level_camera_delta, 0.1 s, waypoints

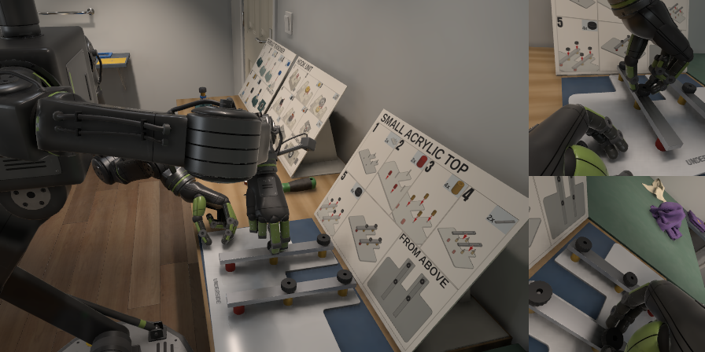R 21 483 629, 0 100 1, 19 1 -98, 20, tips 16 30 124, 24 64 125, 6 66 125, -10 43 56, -22 42 51. L -104 516 683, 15 70 -69, -98 0 -21, 20, tips 15 -29 124, 24 -64 125, 7 -64 125, -10 -40 67, -21 -39 60. Base. Camera 544, 0 47 88, 100 0 0

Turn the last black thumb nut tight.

R498500500501499501506t500496500i501504500m500504500r500500500l501498502 L499506501501500501503t500500500i500500500m499495502r500500499l500500501 B500499500
